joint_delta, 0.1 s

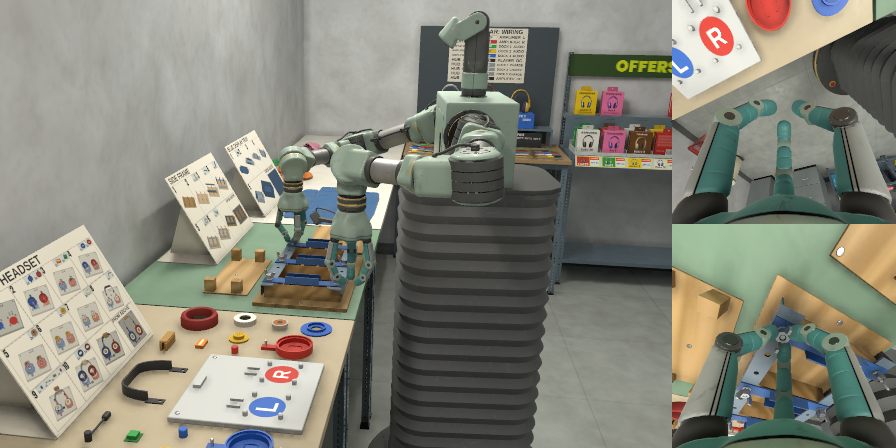R joints 62 38 -73 94 -147 110 24, 510 -212 67, 0 0 -100, -99 12 0, 13, tips 0 -16 147, 12 7 146, -12 7 146. L joints 105 87 -110 131 -125 103 -78, 315 411 187, 0 0 -100, 0 -100 0, 21, tips 0 19 146, 16 -9 147, -16 -9 147. Torso joints 434. Base. Camera 276 1729 702, 5 -96 -29, -100 -6 1

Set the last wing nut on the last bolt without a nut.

R452483579498423571792487t500506498i495498498m502497499 L501500501500500502499500t500500501i500500500m500500500 B500500500
